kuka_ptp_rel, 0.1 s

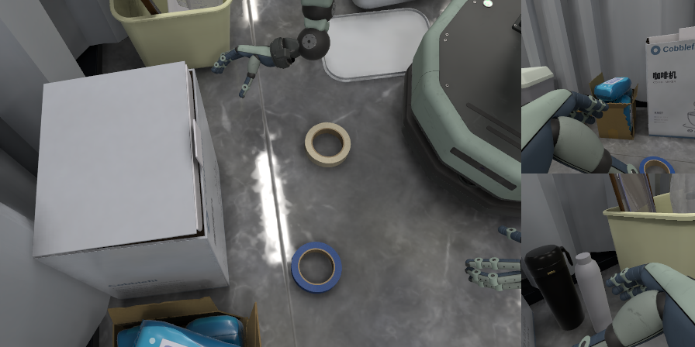R joints 62 68 37 92 -45 67 8, 397 -541 183, 85 -12 -52, -14 -99 0, 76, tips 12 -5 105, 18 84 105, 3 83 105, -10 84 102. L joints 109 32 13 119 -48 22 -44, 461 56 346, 5 -75 -66, -95 17 -26, 81, tips 13 10 103, 18 -89 104, 3 -89 105, -11 -90 102. Torso joints 171. Camera 814 -106 1086, -29 -25 -92, -62 78 -1

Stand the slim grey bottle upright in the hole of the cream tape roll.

R: PTP_REL {A1 -1.89, A2 0.71, A3 3.86, A4 -2.48, A5 5.22, A6 0.19, A7 5.30}
R: GRIP(76.0)
